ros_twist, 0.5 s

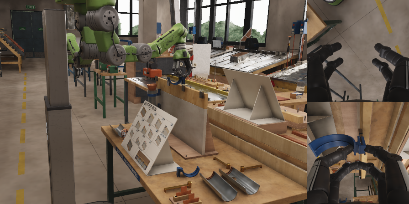R 572 -70 416, 6 -20 -98, 100 1 6, 20, tips 19 -16 145, 18 20 146, -18 5 141, -18 -4 141. L 31 589 346, -1 0 -100, -82 57 0, 66, tips 19 41 146, 18 -41 146, -18 -40 147, -18 41 147. Base. Camera -229 -1560 647, 37 90 -22, 93 -38 2

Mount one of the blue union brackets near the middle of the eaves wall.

right_twist: {linear: {x: -0.002, y: -0.001, z: -0.025}, angular: {x: -0.02, y: 0.02, z: 0.01}}
right_gripper: {position: 0.005}
right_thumb: {thumb_x: 0.000, thumb_y: 0.000, thumb_z: 0.000}
right_index: {index_x: 0.000, index_y: 0.000, index_z: 0.000}
right_middle: {middle_x: 0.000, middle_y: 0.000, middle_z: 0.000}
right_ring: {ring_x: 0.000, ring_y: 0.000, ring_z: 0.000}
left_twist: {linear: {x: 0.000, y: 0.000, z: 0.000}, angular: {x: 0.00, y: 0.00, z: 0.00}}
left_gripper: {position: 0.065}
left_thumb: {thumb_x: 0.000, thumb_y: 0.000, thumb_z: 0.000}
left_index: {index_x: 0.000, index_y: 0.000, index_z: 0.000}
left_middle: {middle_x: 0.000, middle_y: 0.000, middle_z: 0.000}
left_ring: {ring_x: 0.000, ring_y: 0.000, ring_z: 0.000}
cmd_vel: {linear: {x: 0.000, y: 0.000}, angular: {z: 0.000}}
